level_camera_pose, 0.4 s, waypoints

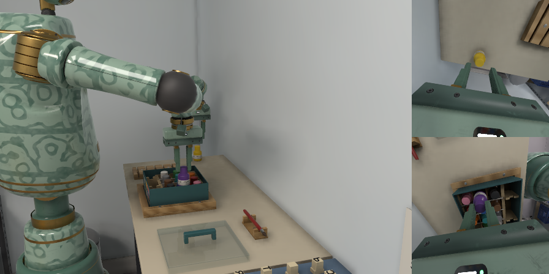R -74 370 1126, 0 100 0, -97 0 -26, 22. L -46 393 1602, -1 100 0, -97 -1 -25, 42. Base. Camera 1299, 0 24 97, 100 2 0
R481593531500600500403500474022 L488598650499600500403499475042 B500500500

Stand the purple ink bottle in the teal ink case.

R481602531500600501403500474018 L489607651500600500403500475042
